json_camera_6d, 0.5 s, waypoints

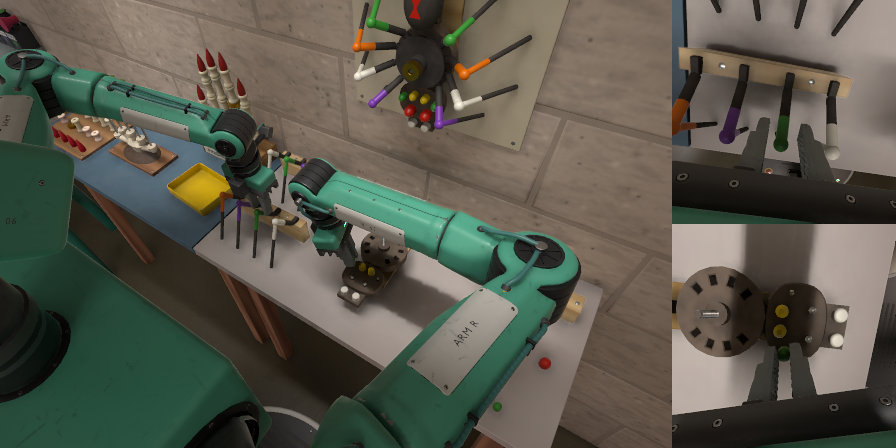R 31 69 864, 33 66 67, -31 75 -59, 13. L -170 -41 938, 10 61 78, 82 40 -42, 30. Base. Camera 801, -8 -64 -76
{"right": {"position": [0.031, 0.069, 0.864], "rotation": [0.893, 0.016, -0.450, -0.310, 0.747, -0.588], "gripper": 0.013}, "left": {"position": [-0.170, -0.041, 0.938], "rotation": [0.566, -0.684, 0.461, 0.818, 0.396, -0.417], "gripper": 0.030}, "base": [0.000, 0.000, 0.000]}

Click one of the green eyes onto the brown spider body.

{"right": {"position": [0.031, 0.074, 0.870], "rotation": [0.885, 0.034, -0.464, -0.335, 0.739, -0.584], "gripper": 0.000}, "left": {"position": [-0.170, -0.041, 0.938], "rotation": [0.566, -0.684, 0.461, 0.818, 0.397, -0.416], "gripper": 0.030}, "base": [0.000, 0.000, 0.001]}
